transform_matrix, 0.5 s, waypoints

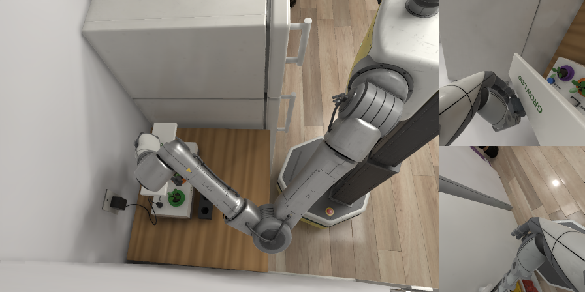R 119 -188 803, 81 51 -29, 7 -58 -81, 104, tips 9 -10 133, 25 112 135, 7 113 135, -11 113 131. L 645 488 1215, 61 21 -76, -33 94 0, 28, tips 15 -28 134, 26 -72 136, 7 -72 135, -11 -46 60. Base. Camera 182 645 2046, 27 -30 -92, -90 -41 -13
right matrix: 0.580 0.075 0.811 0.119 -0.637 -0.579 0.509 -0.188 0.508 -0.812 -0.289 0.803; gripper: 0.104; thumb: 0.009 -0.010 0.133; index: 0.025 0.112 0.135; middle: 0.007 0.113 0.135; ring: -0.011 0.113 0.131
left matrix: -0.720 -0.333 0.608 0.645 -0.255 0.943 0.214 0.488 -0.645 -0.001 -0.764 1.215; gripper: 0.028; thumb: 0.015 -0.028 0.134; index: 0.026 -0.072 0.136; middle: 0.007 -0.072 0.135; ring: -0.011 -0.046 0.060
base: 0.000 0.000 0.000

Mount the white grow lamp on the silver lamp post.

right matrix: 0.579 0.076 0.812 0.119 -0.637 -0.579 0.509 -0.188 0.508 -0.812 -0.287 0.803
left matrix: -0.721 -0.333 0.607 0.646 -0.256 0.943 0.213 0.489 -0.644 -0.001 -0.765 1.199; gripper: 0.013; thumb: 0.016 -0.061 0.122; index: 0.024 -0.055 0.130; middle: 0.006 -0.059 0.130
